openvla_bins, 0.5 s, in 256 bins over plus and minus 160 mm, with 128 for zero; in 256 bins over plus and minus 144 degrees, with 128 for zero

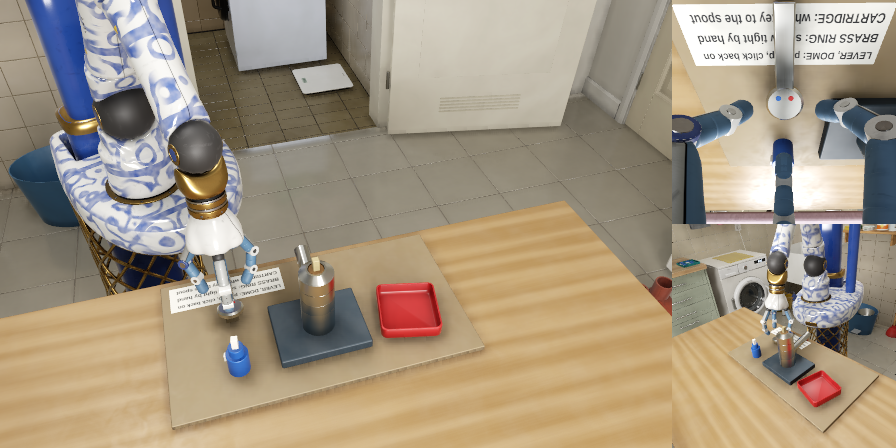R -180 105 936, 6 85 53, 97 8 -25, 64, tips 0 -40 147, 35 20 146, -34 20 146. Camera 781, -1 -75 -67

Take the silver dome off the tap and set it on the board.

151 70 70 132 127 128 119 128 128 128 128 128 128 128 128 128
